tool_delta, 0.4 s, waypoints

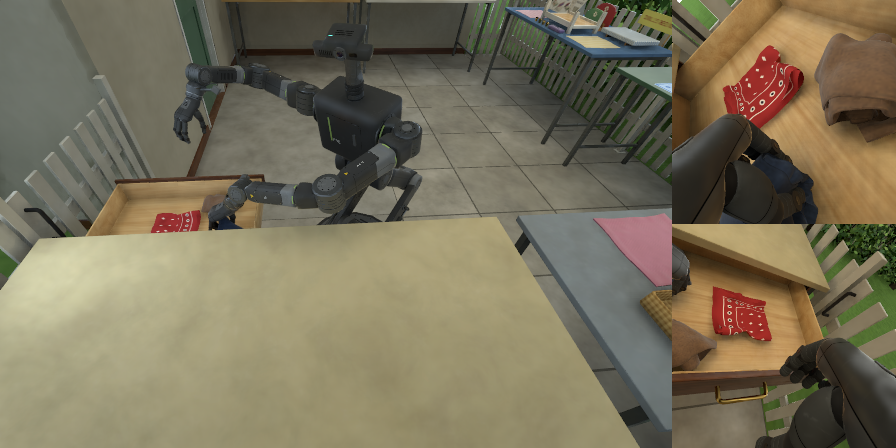R -542 662 1108, 0 100 0, -52 0 -85, 68, tips 15 5 125, 21 88 126, 4 88 125, -12 89 121, -28 91 109. L -403 876 817, 0 100 -1, 100 0 -4, 8, tips 18 -28 124, 21 -51 125, 4 -51 126, -13 -49 122, -28 -90 109. Base. Camera 902, 1 72 69, 100 -2 0

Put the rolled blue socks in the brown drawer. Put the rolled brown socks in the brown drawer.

R500500500500500500501t500499500m500500500r500500500l500500500 L500501500500500500526t497515501i501476502m499476502r498471503l500497499 B500500500
